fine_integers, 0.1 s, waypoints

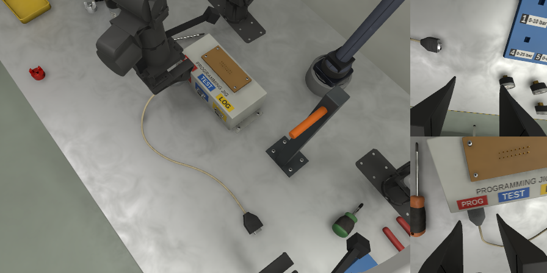R 312 -192 886, -6 3 -100, -8 100 4, 59. L 397 293 914, 0 -1 -100, 0 100 -1, 75. Camera 506 161 1487, -23 -28 -93, -82 57 3
31187,-19161,88615,1270,-30770,-568,5900,39680,29326,91394,77,31408,-92,7500

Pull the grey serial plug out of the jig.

31177,-19209,88014,1304,-30778,-574,5900,39681,29324,91394,78,31408,-92,7500
